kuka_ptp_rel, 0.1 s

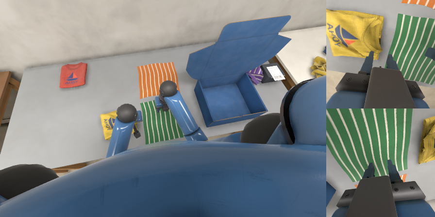R joints -21 -2 118 7 -113 -155, 390 -68 881, 2 12 -99, 1 99 12, 40. L joints -30 -12 131 -9 -109 27, 349 97 898, 21 4 -98, 1 -100 -4, 40. Torso joints 692. Base. Camera 88 -12 1594, 39 -8 -92, -20 -98 0

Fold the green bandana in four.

R: PTP_REL {A1 -0.07, A2 -2.30, A3 2.23, A4 -0.88, A5 0.24, A6 -0.16}
L: PTP_REL {A1 0.50, A2 2.23, A3 -1.84, A4 0.45, A5 -1.20, A6 0.02}
